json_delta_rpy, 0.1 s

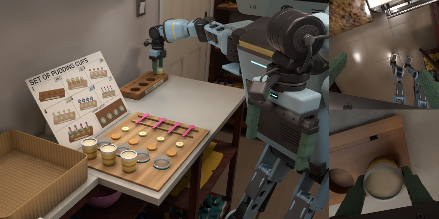R 54 -862 924, -2 0 -100, -86 -51 2, 54. L 507 362 1225, 0 0 -100, 0 -100 0, 110. Base. Camera 970 736 1560, -47 -77 -43, -86 51 2

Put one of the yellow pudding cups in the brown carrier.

{"right": {"position": {"x": 0.3, "y": -0.2, "z": -0.7}, "grip": 0.58}}
